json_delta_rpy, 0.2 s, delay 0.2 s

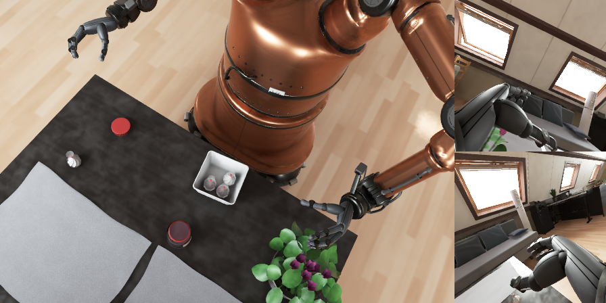R 419 -397 729, 86 43 -29, 47 -88 9, 54, tips 13 7 105, 18 73 105, 3 74 105, -10 73 102. L 500 280 764, 52 -85 -4, -79 -46 -40, 81, tips 13 10 103, 18 -89 104, 3 -89 105, -11 -90 102. Camera 822 146 1597, -39 -11 -91, -52 85 12

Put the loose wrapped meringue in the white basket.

{"right": {"position": {"x": 29.4, "y": 6.9, "z": -26.2}, "rotation": {"roll": -3.7, "pitch": 6.4, "yaw": -3.2}, "grip": 0.48, "thumb": {"thumb_x": 0.0, "thumb_y": 2.9, "thumb_z": 0.7}, "index": {"index_x": 0.0, "index_y": -4.1, "index_z": -0.1}, "middle": {"middle_x": 0.0, "middle_y": -0.6, "middle_z": 0.3}, "ring": {"ring_x": 0.0, "ring_y": -4.7, "ring_z": 0.1}}, "left": {"position": {"x": 0.0, "y": 0.1, "z": 0.0}}}
